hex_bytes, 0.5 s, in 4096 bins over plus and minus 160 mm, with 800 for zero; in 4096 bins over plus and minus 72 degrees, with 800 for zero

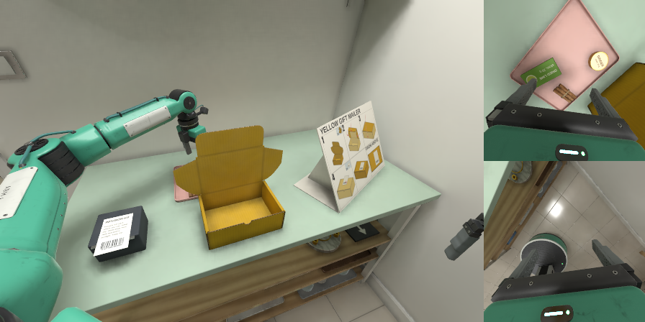R 469 369 197, 0 100 0, 94 0 -35, 110. L -167 412 638, 12 99 0, 77 -10 -63, 110. Base. Head 21 34. Camera 534, 0 57 82, 100 0 0

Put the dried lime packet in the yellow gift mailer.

7FF7FC7FE8008008000007AE6178BF737914B86000800800800800800
